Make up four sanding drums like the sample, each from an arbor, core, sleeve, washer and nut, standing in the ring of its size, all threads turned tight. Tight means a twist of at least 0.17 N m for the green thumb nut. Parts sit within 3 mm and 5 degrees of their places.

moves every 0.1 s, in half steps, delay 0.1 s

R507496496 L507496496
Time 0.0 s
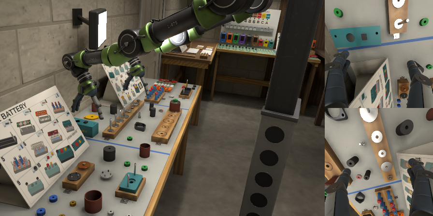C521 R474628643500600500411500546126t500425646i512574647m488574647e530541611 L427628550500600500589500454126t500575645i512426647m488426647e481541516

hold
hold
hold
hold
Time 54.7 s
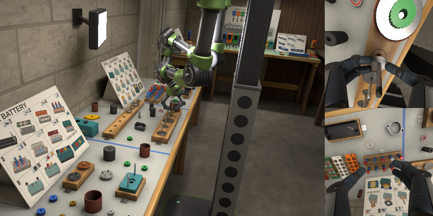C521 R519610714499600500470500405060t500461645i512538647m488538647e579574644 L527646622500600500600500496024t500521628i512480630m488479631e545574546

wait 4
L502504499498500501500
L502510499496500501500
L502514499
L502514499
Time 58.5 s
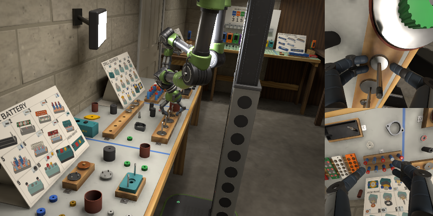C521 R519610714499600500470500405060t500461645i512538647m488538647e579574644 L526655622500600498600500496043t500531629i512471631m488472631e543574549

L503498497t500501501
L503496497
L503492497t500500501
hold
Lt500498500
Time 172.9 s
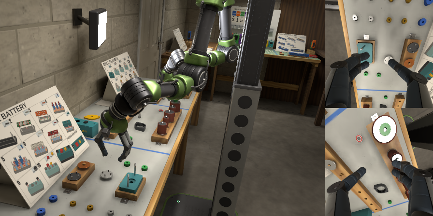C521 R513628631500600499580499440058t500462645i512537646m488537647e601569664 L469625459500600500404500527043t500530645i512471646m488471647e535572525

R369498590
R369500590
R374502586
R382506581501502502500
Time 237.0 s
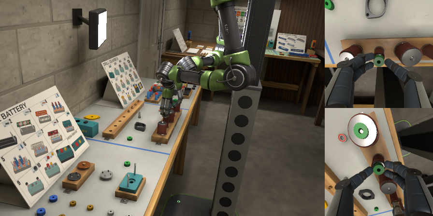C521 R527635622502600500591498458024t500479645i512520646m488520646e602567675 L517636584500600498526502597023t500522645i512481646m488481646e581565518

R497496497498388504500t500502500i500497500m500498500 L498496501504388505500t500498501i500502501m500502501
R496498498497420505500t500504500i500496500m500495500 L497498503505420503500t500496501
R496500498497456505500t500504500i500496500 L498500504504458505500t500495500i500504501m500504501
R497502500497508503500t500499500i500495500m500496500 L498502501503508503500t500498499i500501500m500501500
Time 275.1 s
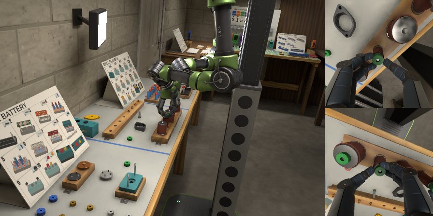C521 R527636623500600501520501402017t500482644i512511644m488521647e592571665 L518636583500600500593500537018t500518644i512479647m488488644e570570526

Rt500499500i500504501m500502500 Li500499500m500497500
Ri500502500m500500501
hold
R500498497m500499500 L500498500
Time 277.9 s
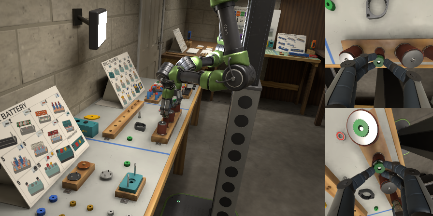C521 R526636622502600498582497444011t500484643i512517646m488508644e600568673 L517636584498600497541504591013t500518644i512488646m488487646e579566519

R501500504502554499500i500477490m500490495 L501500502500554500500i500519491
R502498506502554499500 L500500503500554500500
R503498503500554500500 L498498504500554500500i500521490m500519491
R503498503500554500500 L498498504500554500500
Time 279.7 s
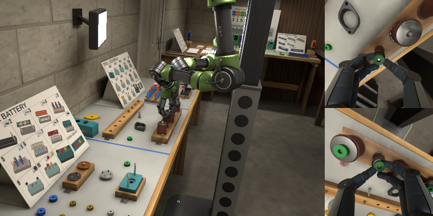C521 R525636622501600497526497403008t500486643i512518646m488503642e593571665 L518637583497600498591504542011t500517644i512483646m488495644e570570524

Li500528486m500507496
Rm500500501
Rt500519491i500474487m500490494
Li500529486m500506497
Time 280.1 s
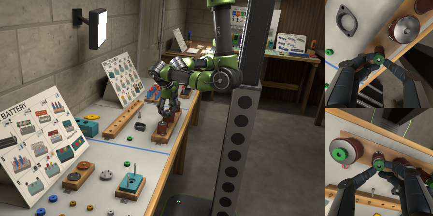C521 R525636622501600497520497402008t500487642i512518646m488506644e592571664 L518637583497600498593503538010t500517644i512483646m488496643e570570525

hold
Rt500517491m500498498
Rt500513494i500480491m500499500 Lt500483492i500522490m500504498
Rt500505498i500493497m500501500 Lt500494498i500508498m500501500
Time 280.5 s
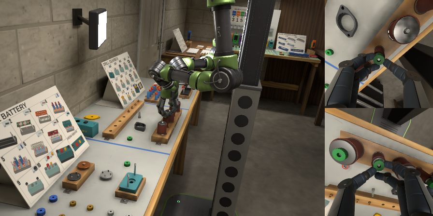C521 R525636622501600497520497402004t500487642i512518646m488497639e592571664 L518637583497600498593503537010t500517644i512483646m488496643e570570525

Rt500499500i500501500 Lt500501500i500499500m500499500
Rt500498500i500502500m500503500 Lt500502500i500498500m500498500
Rt500497500i500503500m500504501 Lt500503500i500498500m500496500
Rt500498500i500503500m500504501 Lt500503500i500498500m500496500
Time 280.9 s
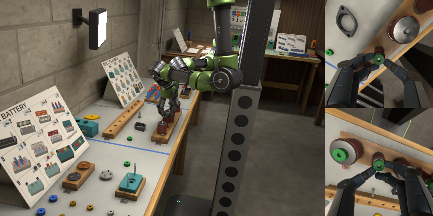C521 R525636622501600497520497402008t500484643i512520646m488498639e592571664 L518637583497600498593503537014t500519644i512481647m488495644e569570525

Rt500498500 Li500498500m500496500
Ri500499500m500503501
Lt500498500m500498500
R506498500503500500500t500502500m500503501 L500496503503500497500t500497500
R507498502505492503500 L500494500503492495500
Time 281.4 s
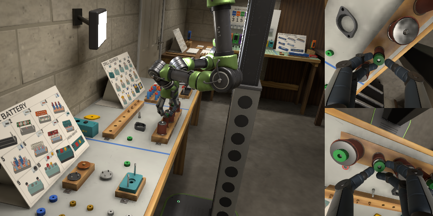C521 R525636623501600497520497402013t500481643i512522646m488500639e592571664 L517636584497600498593503537020t500521644i512479647m488491644e569570525

R506498500505454503500m500503502 L498494501505454496500
R504498499503408503500m500503502 L498496501503408497500
R504498499501372502500t500502499m500503502 L498498501502372499500
R504498499501352502500m500504502 L498498501500352500500t500498499m500502499
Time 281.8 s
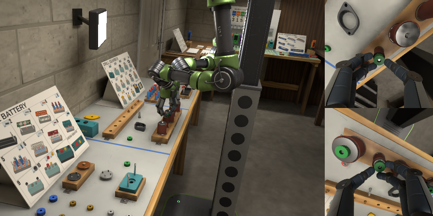C521 R526636622500600499537499407012t500483643i512522646m488501639e593571667 L517636584500600499585501553019t500520644i512478647m488489644e572569525

R503500500501344502500t500501500 L500498500501346502500
R503500500501350502500t500498503i500500501m500514508 L500498500501352502500t500502501i500505500m500495502
R501500502500388500500t500498502i500496499m500511507 L500498500500390503500
R503500503499434498500t500509497i500487496m500504504 L500498503498436504500i500506500
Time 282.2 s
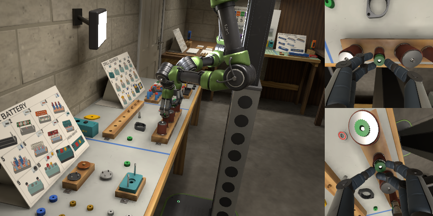C521 R526636622501600500591499460011t500483643i512523647m488500639e602567675 L517636583501600498523502597021t500521644i512479647m488487645e581565518

Rt500521489i500478491m500495499 L500500503497472503500i500506500
R501504504t500522488i500477491m500492497 Lt500495499i500504499m500503500
Rt500520490i500477491m500491497 Lt500484494i500511495m500511496
R503506503t500514494i500479492m500494498 L501502502500500500500t500496500i500502499m500504500
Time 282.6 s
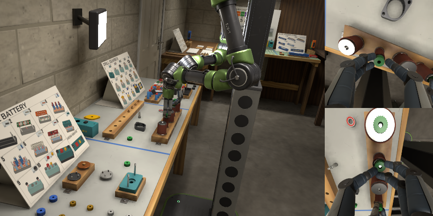C521 R526635622502600500599498487001t500491640i512520646m488498640e606565676 L517636584500600497495503600018t500521645i512486647m488484646e582563513

R503506503t500515493i500478492 Lt500495499i500506499m500504499
R503506503502502499500 L501500502500504500500t500485494i500514495m500512495
R503506503502516499500m500494497 L500500500500516500500t500475487i500521490m500520490
R503506503500530497500 L500500500500530500500t500475487i500521490m500520491
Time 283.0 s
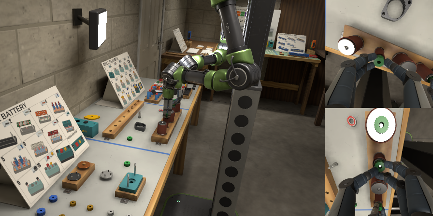C521 R526635622502600500599498487001t500491640i512519646m488497640e606565676 L517636584500600497495503600016t500519645i512487646m488485646e582563513

R503506503499542498500 L498500501500542500500i500522490m500520491
R502506506499548498500m500495497 L500500503500548500500m500521491
R502506506500552500500t500517492i500477491m500494497 L500500503500550500500t500477489
R504508507502554499500 L501500502500552500500i500520490
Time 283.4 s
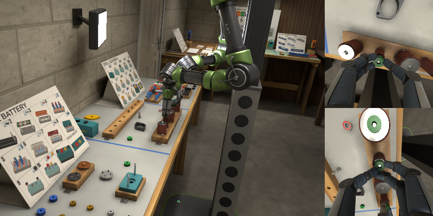C521 R526635621502600499595498470001t500490641i512519646m488497640e604566675 L517636584499600497513503599013t500517644i512489646m488486646e581564516

R504508507502554499500 L501498502500552500500
R505508509502554499500 L501498502500554500500
R507508508502554499500 L501498502499554498500
R508510509502554499500t500516492i500481494 L501500502499554498500
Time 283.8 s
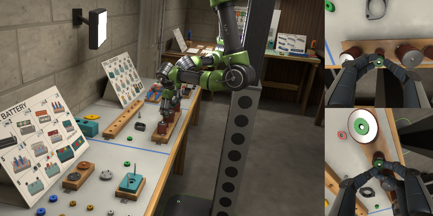C521 R525635621502600498584497446000t500490641i512516645m488497640e600568673 L517636584498600497539503592013t500518644i512490646m488486646e579566519

R508510509502554499500t500515493i500483495m500496498 L501500502499554498500
R508512509502554499500 L501500502500554500500
R508512509502556499500t500517492i500483495m500495498 L506500500499556498500t500476489i500514494m500522490
R509512508503556497500t500517491i500482494m500494497 L507500499499556498500i500508497m500523489
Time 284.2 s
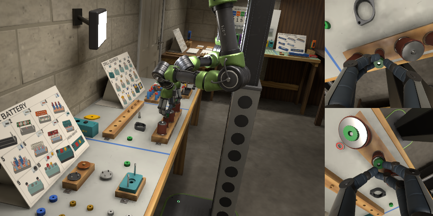C521 R525635621501600497563497423000t500490642i512515644m488497641e596569670 L516636584498600498565503576010t500518644i512496643m488485646e575568522

R511512509503556497500 L507500499499554498500t500476488i500503499m500525488
R512512508503552497500t500518490i500481494m500493496 L509500498499552498500t500477489i500506497m500525488
R514512509504540499500 L507500496499538498500
hold
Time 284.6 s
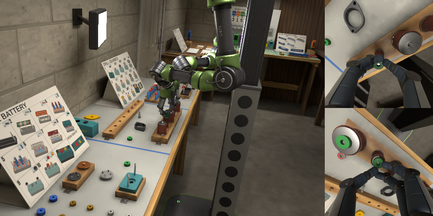C521 R524635621500600496540496408000t500490642i512514644m488496641e594571666 L516636585497600499584503555005t500516643i512504639m488483647e571569524

Lt500479490
hold
hold
hold
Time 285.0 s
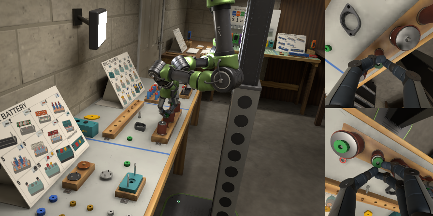C521 R524634621500600497534497406000t500490642i512514644m488496641e593571666 L517636585498600499587503549004t500516643i512506638m488483647e571570524

hold
R515512508503516497500 L505500496500516500500
R515512508502528496500 L506500498499528498500
R515512508502530496500 L506500498497528500500
hold
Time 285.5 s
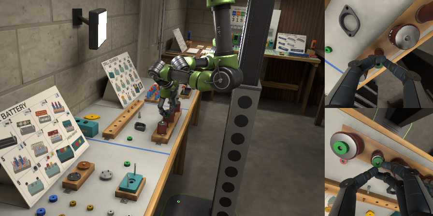C521 R524634621499600497529497404000t500490642i512513644m488496641e593571665 L517636585498600499590502544004t500516643i512506638m488483647e570570525

R516514510
L503498497500504500500
Lt500480491m500526487
hold
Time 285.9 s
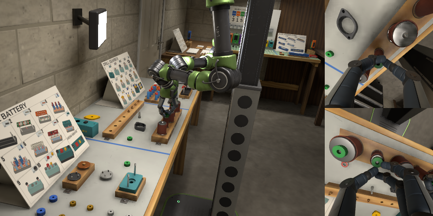C521 R524634622500600496521496402000t500490642i512512643m488496641e592571664 L517636585498600499593503538004t500516643i512506638m488483647e569570525

hold
R518506508t500517491i500485495m500494497 Lt500485494m500520491
R518500508t500510495i500490498m500501500 Lt500495498i500501500m500507498
R518498508t500497501i500501501m500515504 L503500495500500497500t500501500i500499500m500499500
R518500508t500488503i500509503m500523505 L503498492502494496500t500502500i500497500m500498500
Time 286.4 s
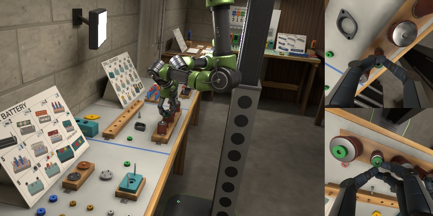C521 R524634622500600496521496402000t500490642i512512643m488498641e592571664 L517636585498600499593502537005t500517643i512507638m488483647e569570525

R518506508506500500500t500485504i500510503m500522505 L505498493502454496500t500502500i500496501m500497500
R510512502507492502500t500486504i500510503 L505498493502410499500t500503500i500495501m500496500
R503510497505454503500t500494501i500504501 L502500496500372500500i500495501
R498506494504410502500t500499500i500501500 L499500496500352500500t500500499i500495501
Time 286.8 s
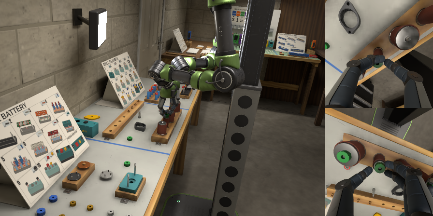C521 R527635623500600499522499403029t500476646i512522647m488520647e593571665 L517636584500600500581500559012t500521644i512504638m488478647e572569525

R499502496501374502500 L498500494500344500500t500497499i500494502m500499499
R499500496501354502500t500501500 L500500494500348500500t500500502i500482510m500505499
R502500499501346502500t500501500 L502500499498388501500t500493503i500483511m500506500
R502500499500350503500t500504500i500496500m500495500 L503502500494432502500t500502502i500484510m500502500
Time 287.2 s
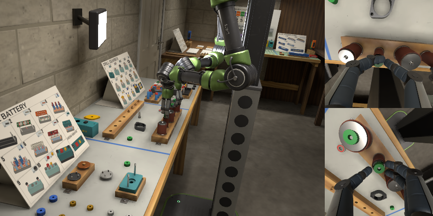C521 R526636622501600500575499434029t500476646i512522647m488522647e597569671 L517636584501600498515502599011t500520644i512503637m488479646e581565518

R499500498498390501500t500511500i500490500 Lt500493497i500493506m500508498
R496498498496434498500t500505500i500495500m500494500 Lt500485492i500501502m500516494
Rt500501500i500495500m500494500 L502508496497496500500t500477487i500506498m500522490
R499500498t500506498i500495499m500496499 Lt500480489i500505499m500520491
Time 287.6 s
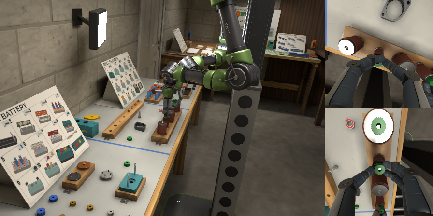C521 R526636622502600500599498485018t500482646i512517647m488517647e605565676 L517636584500600496496504600005t500515643i512504639m488482646e581563513

Rt500518492i500487495m500489495 Lt500480490i500506498m500522491
R500500500500500500500t500527486i500480491m500482491 L503506497500502500500i500505499m500524491
R499500498500502500500t500528485i500477489m500480490 L503506497500514500500t500482492i500504499m500523491
R499500498500504500500 L503506497500528500500
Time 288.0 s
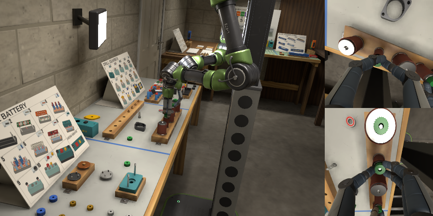C521 R526636622503600499599497488014t500485644i512516647m488516646e606565676 L517636584500600496496504600002t500513642i512507639m488481646e581563513

R499500498500516500500t500526487m500479491 L503506497500542500500
R499498498501530502500 L503506497500548500500
R499498498501542502500 L502506496500550500500
R500500500501548502500 L502508496499552498500t500486494i500502499m500520492
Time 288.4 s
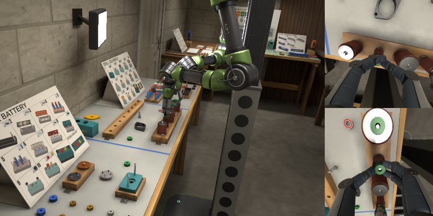C521 R526636622503600499598497479014t500485644i512516647m488516646e605565675 L517635584499600496517504598000t500511641i512506639m488484646e580564515

R497500500500552500500 L499510496499552498500t500489496i500501500m500514495
R499500498500552500500 L499510496499554498500t500488496i500502500m500514495
R499500498500554500500 L500510497499554498500t500487495m500515495
R500500500501554502500 L500512497498554501500t500486494i500504499m500516494
